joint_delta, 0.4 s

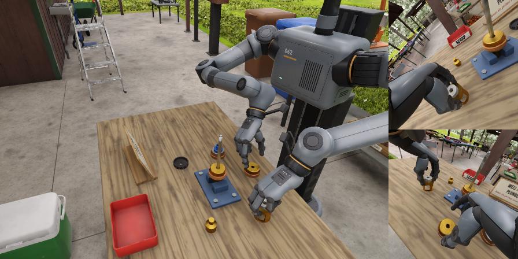R joints 55 34 -57 115 -143 80 -95, 438 109 67, -7 34 -94, 100 6 -5, 47, tips 16 3 124, 27 89 125, 6 44 75, -13 40 66. L joints 97 91 -123 127 42 -36 78, 548 269 66, -1 0 -100, -100 8 1, 38, tips 15 -20 123, 26 -75 125, 6 -74 124, -14 -42 56. Torso joints 602. Base. Camera 947 519 625, -45 -68 -58, -84 54 1

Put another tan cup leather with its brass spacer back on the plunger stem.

R482501475488473469505494t500504500i499495500m500500499r500501499 L501501500501501499499485t502476494i501512498m499514496r500500500 B500500500
